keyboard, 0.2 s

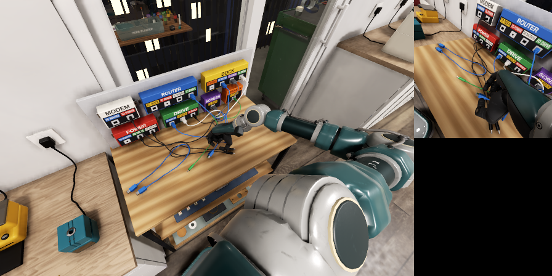R 39 572 396, -17 95 -27, -84 1 55, 10, tips 18 29 106, 18 64 108, 6 43 74, -10 40 66, -21 39 59. Base. Head -46 52. Camera 672, 0 79 62, 100 0 0

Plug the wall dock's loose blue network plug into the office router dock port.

> a4 f14 w14 k3 e1
